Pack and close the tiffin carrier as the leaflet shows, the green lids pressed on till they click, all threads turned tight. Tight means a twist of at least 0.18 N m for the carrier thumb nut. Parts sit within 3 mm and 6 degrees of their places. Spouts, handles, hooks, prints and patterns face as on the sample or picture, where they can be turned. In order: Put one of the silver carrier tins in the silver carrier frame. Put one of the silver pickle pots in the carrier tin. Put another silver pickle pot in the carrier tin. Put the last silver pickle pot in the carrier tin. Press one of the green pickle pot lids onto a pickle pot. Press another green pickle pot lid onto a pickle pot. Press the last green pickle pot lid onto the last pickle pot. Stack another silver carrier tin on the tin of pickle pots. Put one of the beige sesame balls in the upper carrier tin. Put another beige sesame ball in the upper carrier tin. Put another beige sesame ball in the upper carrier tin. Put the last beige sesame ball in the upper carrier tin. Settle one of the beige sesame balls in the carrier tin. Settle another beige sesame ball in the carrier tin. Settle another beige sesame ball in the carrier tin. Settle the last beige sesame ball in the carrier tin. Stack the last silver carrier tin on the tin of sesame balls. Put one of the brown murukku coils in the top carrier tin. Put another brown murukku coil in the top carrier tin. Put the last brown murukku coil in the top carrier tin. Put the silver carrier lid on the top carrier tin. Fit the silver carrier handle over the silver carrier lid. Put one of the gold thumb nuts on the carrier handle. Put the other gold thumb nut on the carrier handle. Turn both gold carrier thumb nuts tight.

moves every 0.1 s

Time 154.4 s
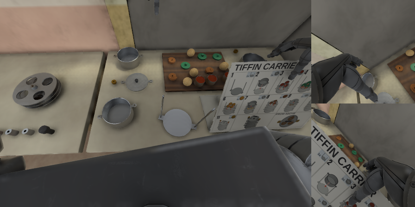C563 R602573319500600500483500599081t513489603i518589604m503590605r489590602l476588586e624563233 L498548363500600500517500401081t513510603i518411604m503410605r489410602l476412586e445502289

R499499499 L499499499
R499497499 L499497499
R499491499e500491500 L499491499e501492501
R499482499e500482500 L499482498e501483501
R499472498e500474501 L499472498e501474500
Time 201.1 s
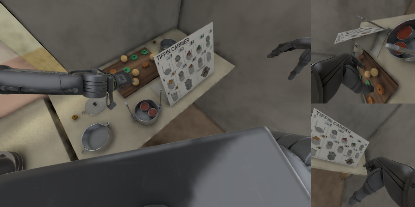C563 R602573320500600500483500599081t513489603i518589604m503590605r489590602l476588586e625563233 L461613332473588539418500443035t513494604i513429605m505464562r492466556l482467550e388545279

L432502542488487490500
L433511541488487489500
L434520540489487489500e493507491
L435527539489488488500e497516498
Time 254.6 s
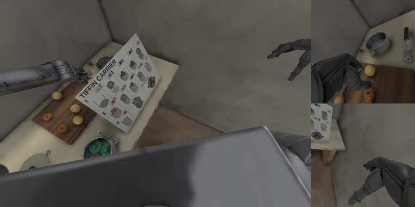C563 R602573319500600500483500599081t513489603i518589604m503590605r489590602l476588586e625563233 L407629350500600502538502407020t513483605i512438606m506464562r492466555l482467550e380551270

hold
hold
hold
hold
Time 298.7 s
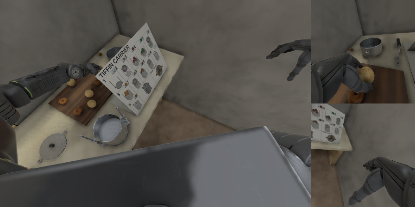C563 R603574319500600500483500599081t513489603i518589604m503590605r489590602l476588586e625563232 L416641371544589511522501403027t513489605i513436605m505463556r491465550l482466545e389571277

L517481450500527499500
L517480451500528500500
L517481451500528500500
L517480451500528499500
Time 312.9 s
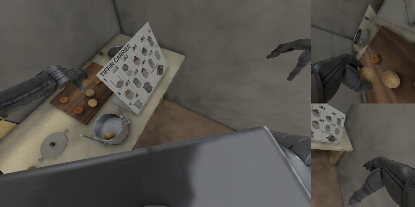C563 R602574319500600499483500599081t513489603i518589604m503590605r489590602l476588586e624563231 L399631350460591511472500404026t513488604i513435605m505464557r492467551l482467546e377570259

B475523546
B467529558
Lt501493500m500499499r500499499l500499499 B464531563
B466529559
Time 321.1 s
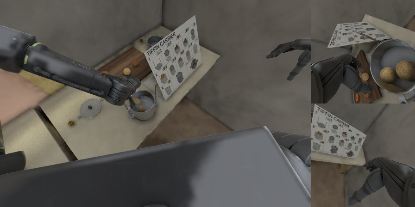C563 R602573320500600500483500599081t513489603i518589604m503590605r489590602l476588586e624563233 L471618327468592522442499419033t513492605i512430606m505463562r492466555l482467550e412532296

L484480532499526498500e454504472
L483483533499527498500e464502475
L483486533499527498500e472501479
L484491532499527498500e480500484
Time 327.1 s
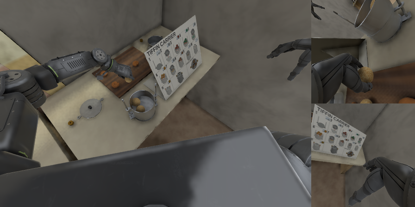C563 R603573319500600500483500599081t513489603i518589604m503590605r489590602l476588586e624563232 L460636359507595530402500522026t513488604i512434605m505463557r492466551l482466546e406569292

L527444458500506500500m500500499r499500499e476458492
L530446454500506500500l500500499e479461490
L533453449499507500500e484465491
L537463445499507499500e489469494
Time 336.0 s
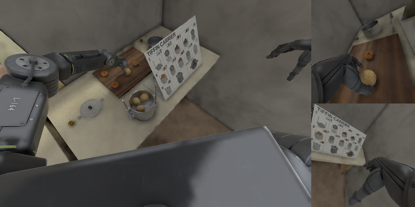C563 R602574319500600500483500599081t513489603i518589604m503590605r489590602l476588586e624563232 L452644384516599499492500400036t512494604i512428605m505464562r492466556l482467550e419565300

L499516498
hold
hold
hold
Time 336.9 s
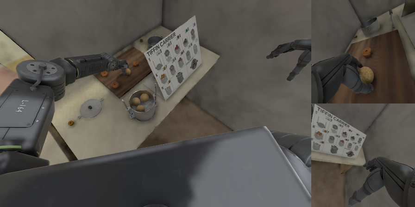C563 R602574319500600500483500599081t513489603i518589604m503590605r489590602l476588586e624563232 L452648384516599499492500400028t512489605i512434605m505464562r492466556l482467550e421568300

Lt500496500i500505500
Lt500496500i501500500
Lt500498500i500503500
Lt501495499i501506499m500500498r500500498l501500498
Lm500500497
Lt501494499i501507499r500500497
Lt500493500m500500497l500500498
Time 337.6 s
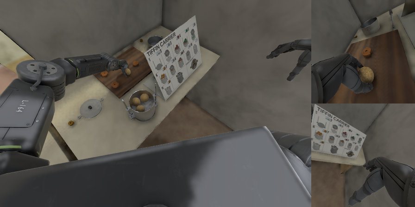C563 R602574319500600500483500599081t513489603i518589604m503590605r489590602l476588586e624563232 L452649384516599499492500400026t513489604i513436605m505464560r492466554l482467548e421568300

Lm500500497r500500498
Lt500494500r500500498l500500498
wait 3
Lm500499499r500499499l500499499
hold
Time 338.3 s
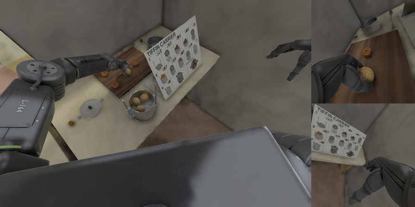C563 R602574319500600500483500599081t513489603i518589604m503590605r489590602l476588586e624563232 L452649384516599499492500400026t513488605i513436605m505463556r492466550l482466545e421568300

L500498499
hold
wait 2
L502490494
L505481489500501499500e486482498
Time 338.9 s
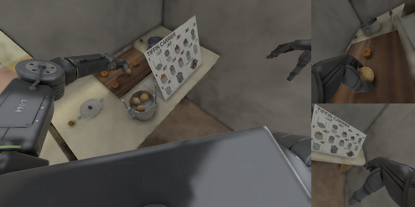C563 R602574319500600500483500599081t513489603i518589604m503590605r489590602l476588586e624563232 L453647384516599499492500400026t513488605i513436605m505463556r492466550l482466545e421568300

L511470476e473472494
L518463463500502500500e466468490
L525456452500503500500
L529453446500503500500
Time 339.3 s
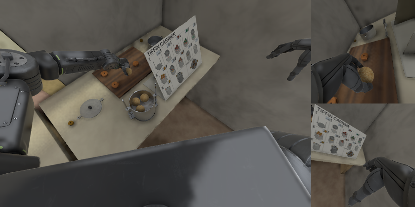C563 R602574319500600500483500599081t513489603i518589604m503590605r489590602l476588586e624563232 L458637374515599499490500400026t513488605i513436605m505463556r492466550l482466545e412558298

L531451443500503499500
L531452442500503499500e474470484
L533456440500504499500e481474487
L534462437499504500500e487477490
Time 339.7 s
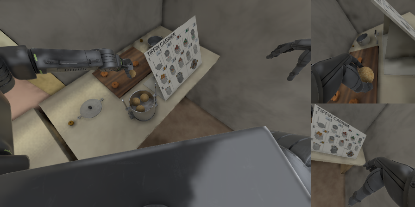C563 R602574319500600500483500599081t513489603i518589604m503590605r489590602l476588586e624563232 L468623357516599499487501401026t513488605i513436605m505463556r492466550l482466545e403550293

L536471434499504500500e490485492
L536479432499504500500e495490496
L537488431e501497501
L538494430499504500500e508503506
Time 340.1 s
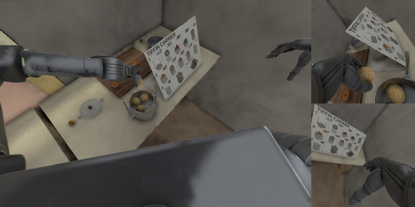C563 R602574320500600500483500599081t513489603i518589604m503590605r489590602l476588586e624563233 L479617337516599498484501401026t513488605i513436605m505463556r492466550l482466545e400546291

L537498431e514508510
L535501435499503500500e518510513
L527503450
L518506465500502499500
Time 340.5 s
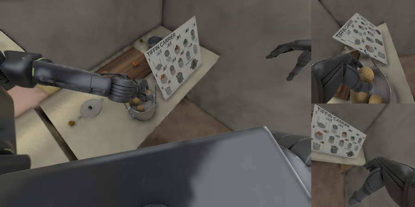C563 R602574320500600500483500599081t513489603i518589604m503590605r489590602l476588586e624564233 L489618319515599498481500402026t513488605i513436605m505463556r492466550l482466545e405549295

L510507480e509505506
L505506488e506501504
L502504494e505498503
L501502496499501500500
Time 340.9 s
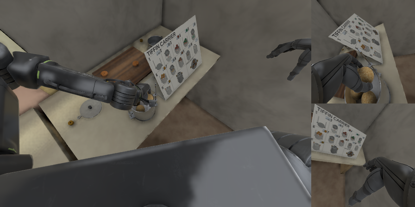C563 R602573320500600500483500599081t513489603i518589604m503590605r489590602l476588586e624563233 L491618315516599498480501402026t513488605i513436605m505463556r492466550l482466545e407549296

hold
hold
L499500498500500500500
hold
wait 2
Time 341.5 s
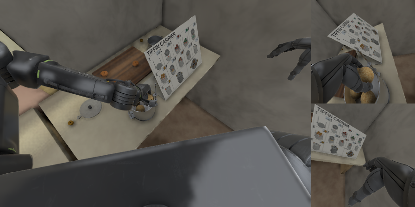C563 R602573320500600500483500599081t513489603i518589604m503590605r489590602l476588586e624563233 L491619315516599497480500402026t513488605i513436605m505463556r492466550l482466545e408549296

L499506500
L498514501
L498524501
L498530501e503522501
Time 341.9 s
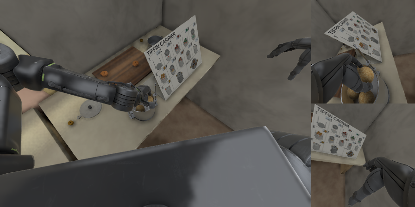C563 R602573320500600500483500599081t513489603i518589604m503590605r489590602l476588586e624563233 L491623315516599497480500402026t513488605i513436605m505463556r492466550l482466545e408551296

L498533500e504523501
L498531499e506521501
L499526499t502494500i500505500r499499499
L499519499
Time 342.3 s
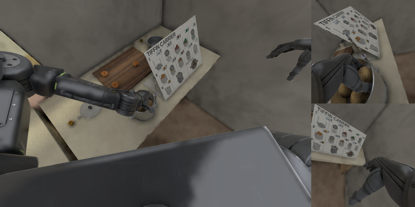C563 R602574319500600500483500599081t513489603i518589604m503590605r489590602l476588586e624563233 L490633316516599497480500402026t513488605i513436605m505463556r492465550l482466545e409558297

hold
hold
Lt499494499i500506499
hold
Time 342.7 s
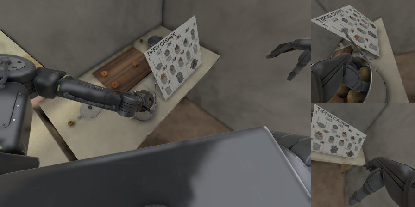C563 R602574320500600500483500599081t513489603i518589604m503590605r489590602l476588586e624563233 L490635316516599497480500402026t514488605i512436605m505463556r491465550l482466545e409560296

hold
hold
Lt500496500i501504500
Lt500499500i500501500
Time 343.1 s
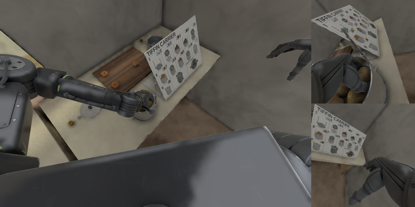C563 R602574320500600500483500599081t513489603i518589604m503590605r489590602l476588586e624563233 L490635316516599497480500402027t513488605i512435605m505463556r491465550l482466545e409560296

Lt500501500i500499500
Lt500501500i500499500
Lt500502500i500498500
Lt500502500i500498500
Lt500503500i500497500
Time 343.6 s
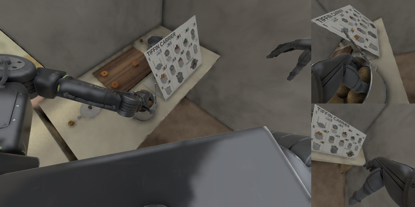C563 R602574320500600500483500599081t513489603i518589604m503590605r489590602l476588586e624563233 L490635316516599497480500402030t513490605i512433605m505463556r491465550l482466545e409560296

Lt500501500i500498500
Li500498500m500501503r500501502l500500501
L499493499m500501504r500502503l500500502
L499484499m500500505l500500503
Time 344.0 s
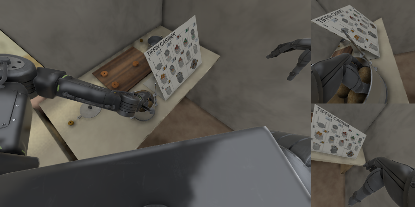C563 R602574320500600500483500599081t513489603i518589604m503590605r489590602l476588586e624563233 L490634316516599497480500402032t513492605i512431605m505464559r491466552l482466546e409560296

L499473499i501500500m500500504r500501503
L500466498e497476500
L500468498l500500501e498477500
L500475498r500500501e500480501
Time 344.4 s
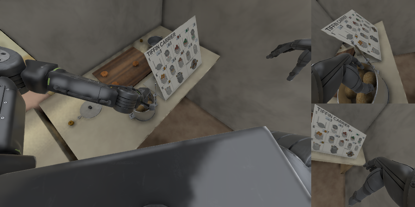C563 R602574320500600500483500599081t513489603i518589604m503590605r489590602l476588586e624563233 L490625316516599497480500402032t513491605i513431605m505463562r491467554l481466548e408555296

L499483499r500500501
L499489499l501500501
L499493499r500499501
hold
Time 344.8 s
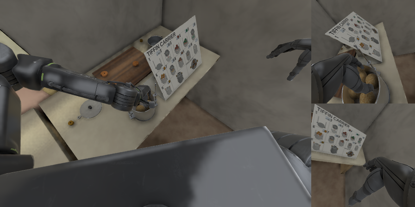C563 R602574320500600500483500599081t513489603i518589604m503590605r489590602l476588586e624563233 L490622315516599497480500402032t513491605i513431605m505463562r491467555l482466549e408551296

L499497499l500501501
hold
hold
hold
L496499500501500503500i500499500
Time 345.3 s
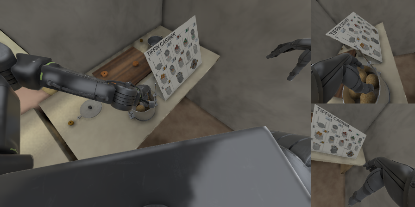C563 R602574320500600500483500599081t513489603i518589604m503590605r489590602l476588586e624563233 L490621316516599497480500402032t513491605i513431605m505463562r491466555l482467550e407550296

L491498501502500507500
L485497503503500513500
L479496504504501518500
L475495505505501522500e515475506
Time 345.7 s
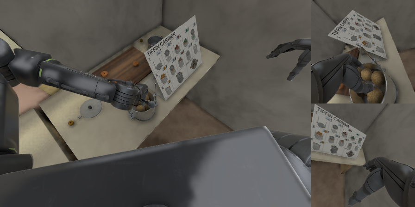C563 R602574320500600500483500599081t513489603i518589604m503590605r489590602l476588586e624563233 L486621317503600500479501402032t513491605i513430605m505463562r491466555l482467550e409548297

L473494506505501524500e521468507
L473494506505501524500e526463507
L474495506505500523500e528462506
L479498505504500518500e526470505
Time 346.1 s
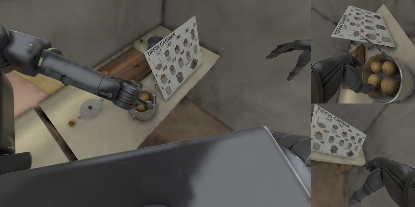C563 R602574320500600500483500599081t513489603i518589604m503590605r489590602l476588586e624563233 L477619319479598505478501402032t513491605i513430605m505463562r491466555l482467550e415538299

L486502503e521479504
L491504501501500507500
L495505500
L496504499501500503500
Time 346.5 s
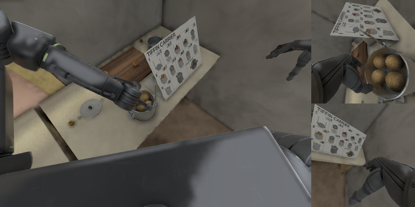C563 R602574320500600500483500599081t513489603i518589604m503590605r489590602l476588586e624563233 L474621320471595507478500402032t513491605i513430605m505463562r491466555l482467550e420533300

hold
hold
L499501499
hold
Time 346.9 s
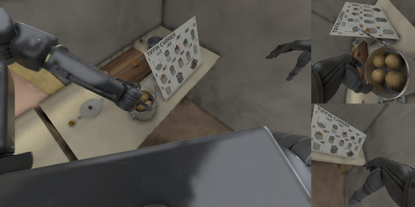C563 R602574320500600500483500599081t513489603i518589604m503590605r489590602l476588586e624563232 L474621320470595508478501402032t513491605i513430605m505463562r491466555l482467550e421533300

hold
hold
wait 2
L500506499499500500500
L500512499
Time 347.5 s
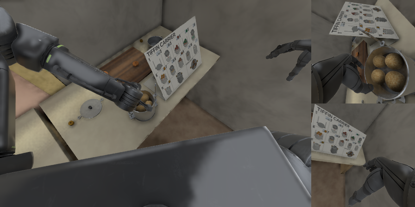C563 R602574320500600500483500599081t513489603i518589604m503590605r489590602l476588586e624563233 L474622320470595507478500402032t513491605i513430605m505463562r491466555l482467550e421534300

L500519499
L500522499
L500523499
L499523499e507516505
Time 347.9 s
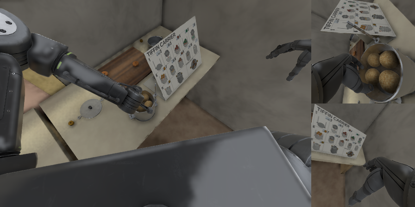C563 R602574320500600500483500599081t513489603i518589604m503590605r489590602l476588586e624563232 L474629320470595506478500402032t513491605i513430605m505463562r491466555l482467550e422539302

L499522499e506516504
L499521499e506514504
L500515499e503511503
hold
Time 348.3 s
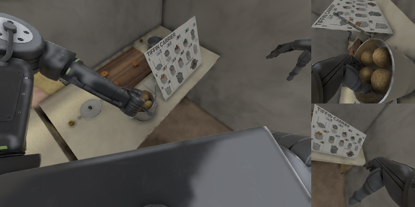C563 R602574320500600500483500599081t513489603i518589604m503590605r489590602l476588586e624563232 L474635320470595506478500402032t513491605i513430605m505463562r491466555l482467550e424543303

hold
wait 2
Lt500497500i500503500
Lt500495500i500505500
hold
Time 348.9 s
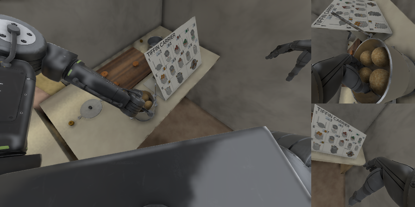C563 R602574320500600500483500599081t513489603i518589604m503590605r489590602l476588586e624563232 L474635320470595507478500402029t513490605i513432605m505463562r491466555l482467550e424544303

Lt499500500i500505500
Lt500498500i500502500
Lt500494499i500506499m500500498r500500498l501500498
Lt500493499m500500497
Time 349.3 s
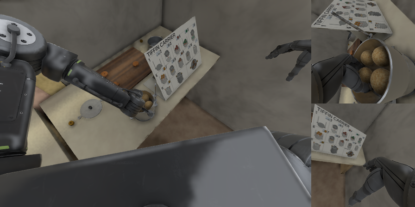C563 R602574320500600500483500599081t513489603i518589604m503590605r489590602l476588586e624563232 L474635320470595507478500402028t513489605i513434605m505463562r491466555l482467550e424544303

Lt500493499r500500497
Li501506500m500500497l500500498
Lm500500497r500500498
Lr500500498l500500498
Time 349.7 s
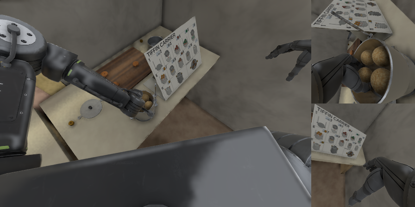C563 R602574320500600500483500599081t513489603i518589604m503590605r489590602l476588586e624563232 L474636320470595507478500402026t513488604i513435605m505463558r491466552l482467547e424544303

hold
hold
L499499498
L500499497t500494500i500506499m500499499r500499499l500499499
hold
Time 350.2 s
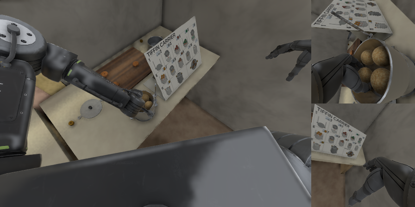C563 R602574319500600500483500599081t513489603i518589604m503590605r489590602l476588586e624563232 L474636320470595507478500402026t513488604i513435605m505463556r492466551l482467546e424544303

hold
L500500498
hold
hold
